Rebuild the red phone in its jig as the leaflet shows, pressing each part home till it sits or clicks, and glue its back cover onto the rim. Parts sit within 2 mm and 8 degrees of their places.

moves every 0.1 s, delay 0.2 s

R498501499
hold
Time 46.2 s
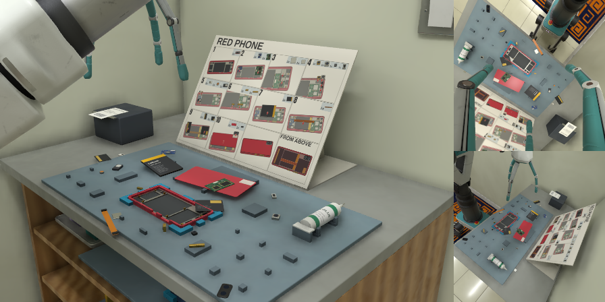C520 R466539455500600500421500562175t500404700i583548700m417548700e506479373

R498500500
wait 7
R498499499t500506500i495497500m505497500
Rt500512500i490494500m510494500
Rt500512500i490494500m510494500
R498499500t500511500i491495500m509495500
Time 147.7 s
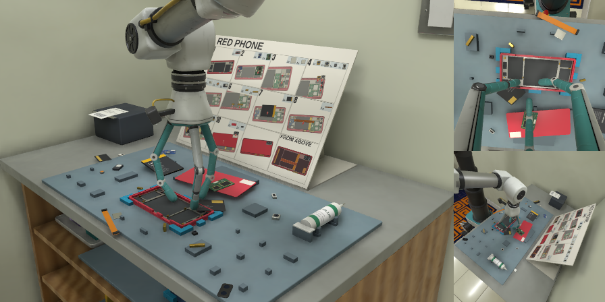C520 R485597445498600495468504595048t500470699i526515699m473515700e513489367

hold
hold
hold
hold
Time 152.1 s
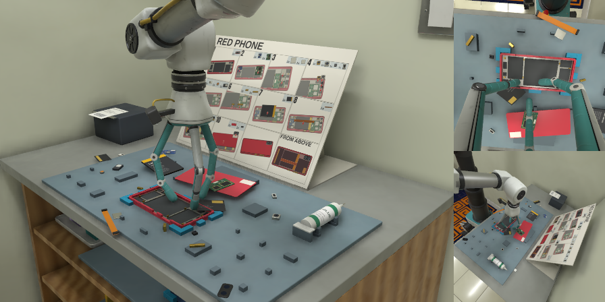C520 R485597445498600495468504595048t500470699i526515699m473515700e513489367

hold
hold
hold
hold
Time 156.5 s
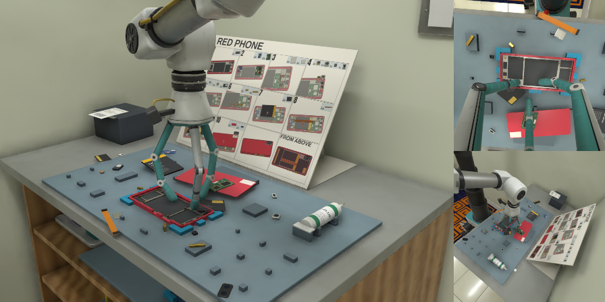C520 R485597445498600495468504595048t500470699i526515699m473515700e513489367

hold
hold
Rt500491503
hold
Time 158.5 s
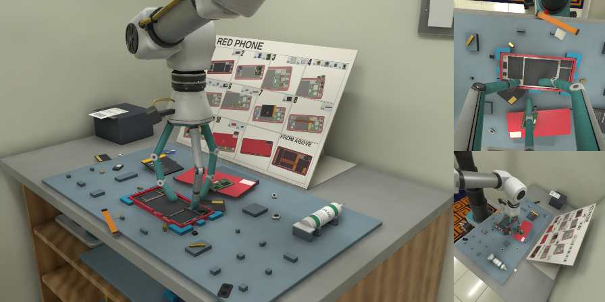C520 R485597445498600495468504595048t500470699i526515699m473515700e513489367

hold
hold
hold
hold
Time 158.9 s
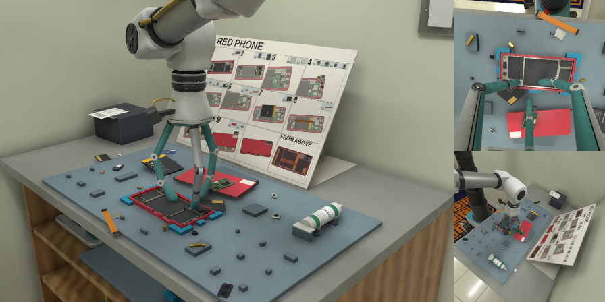C520 R485597445498600495468504595048t500470699i526515699m473515700e513489367

hold
hold
hold
hold
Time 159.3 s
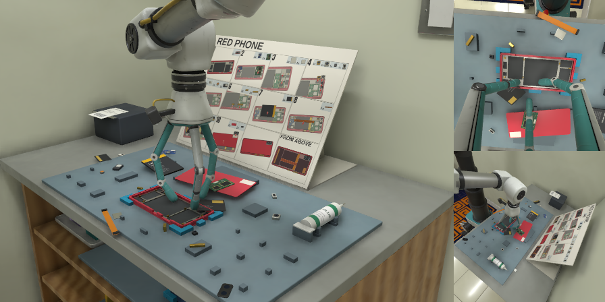C520 R485597445498600495468504595048t500470699i526515699m473515700e513489367

Rt500493503
hold
hold
hold
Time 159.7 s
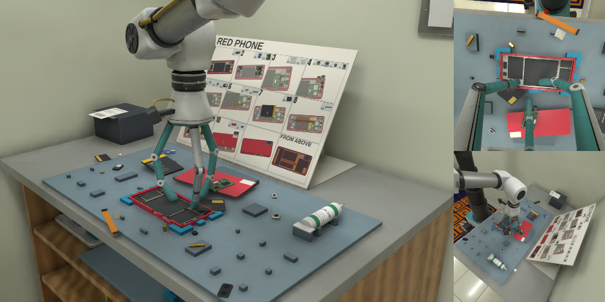C520 R485597445498600495468504595048t500470699i526515699m473515700e513489367

hold
hold
hold
Rt500492503
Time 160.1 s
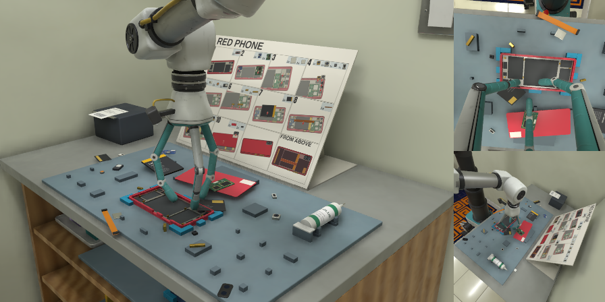C520 R485597445498600495468504595048t500470699i526515699m473515700e513489367

hold
hold
hold
hold
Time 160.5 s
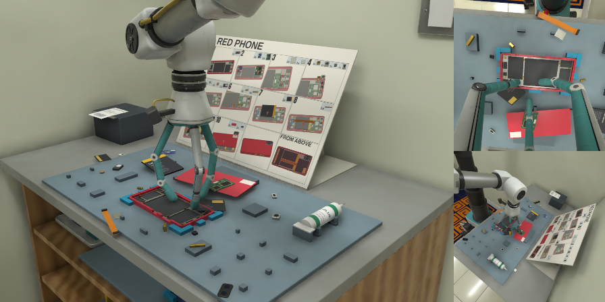C520 R485597445498600495468504595048t500470699i526515699m473515700e513489367

hold
hold
hold
hold
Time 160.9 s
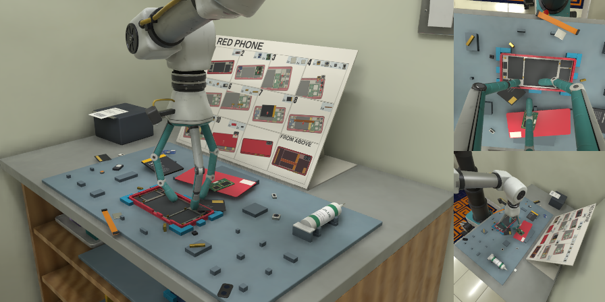C520 R485597445498600495468504595048t500470699i526515699m473515700e513489367

hold
hold
hold
hold
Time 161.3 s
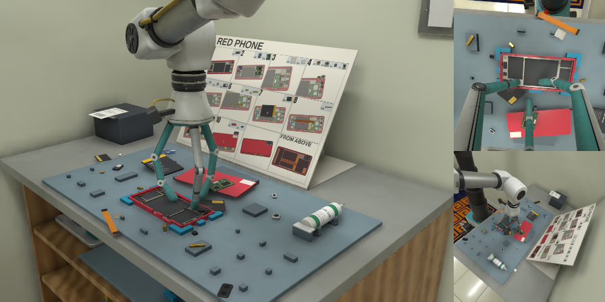C520 R485597445498600495468504595048t500470699i526515699m473515700e513489367

hold
hold
hold
hold
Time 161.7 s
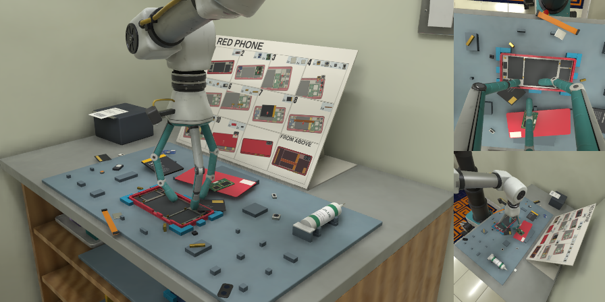C520 R485597445498600495468504595048t500470699i526515699m473515700e513489367

hold
hold
hold
hold
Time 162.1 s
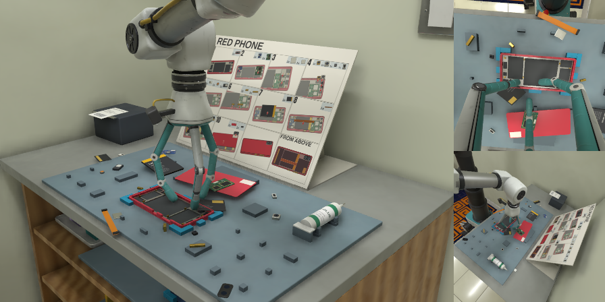C520 R485597445498600495468504595048t500470699i526515699m473515700e513489367

hold
hold
hold
hold
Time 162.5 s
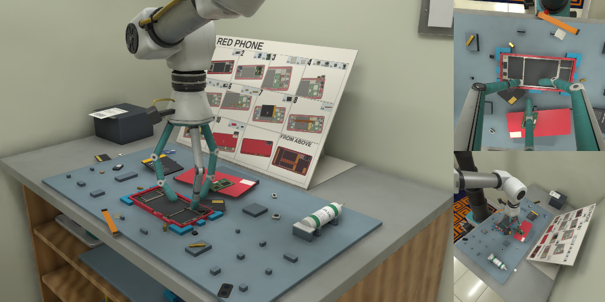C520 R485597445498600495468504595048t500470699i526515699m473515700e513489367

hold
hold
hold
hold
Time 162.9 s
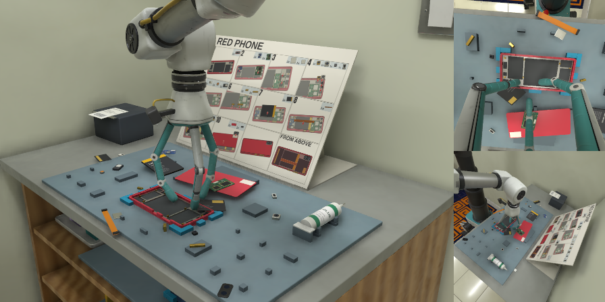C520 R485597445498600495468504595048t500470699i526515699m473515700e513489367

hold
hold
hold
hold
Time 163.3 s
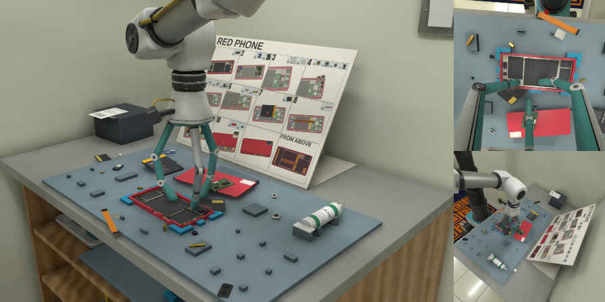C520 R485597445498600495468504595048t500470699i526515699m473515700e513489367

hold
hold
hold
hold
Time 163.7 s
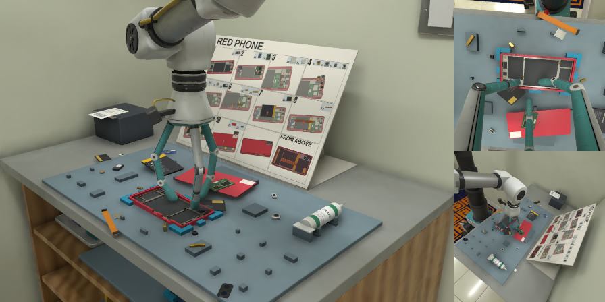C520 R485597445498600495468504595048t500470699i526515699m473515700e513489367

hold
hold
hold
hold
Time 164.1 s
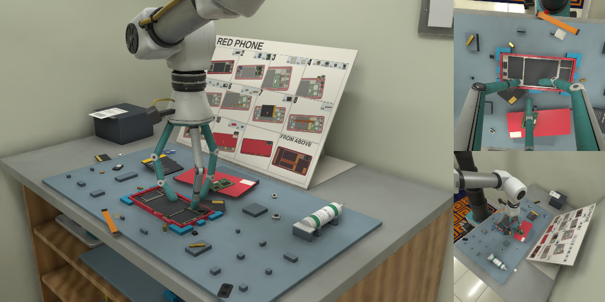C520 R485597445498600495468504595048t500470699i526515699m473515700e513489367

hold
hold
hold
hold
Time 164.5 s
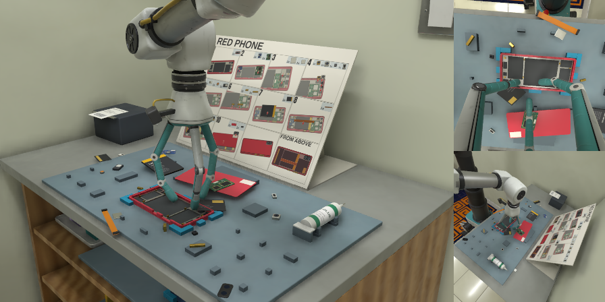C520 R485597445498600495468504595048t500470699i526515699m473515700e513489367

hold
hold
hold
hold
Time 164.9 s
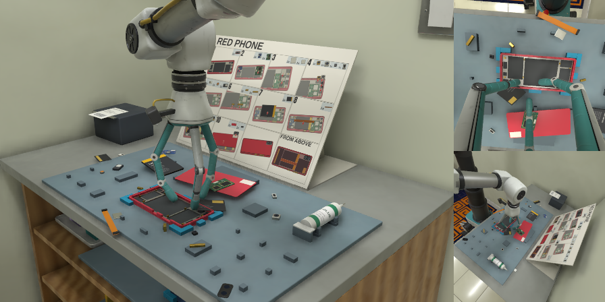C520 R485597445498600495468504595048t500470699i526515699m473515700e513489367

hold
hold
hold
hold
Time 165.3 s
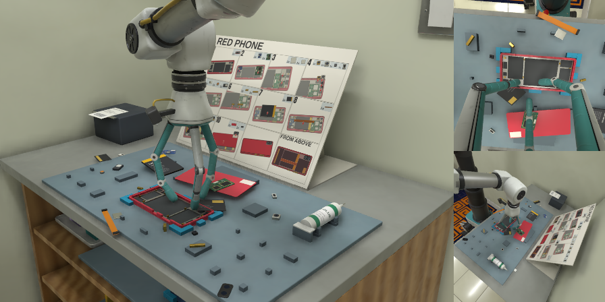C520 R485597445498600495468504595048t500470699i526515699m473515700e513489367

hold
hold
hold
hold
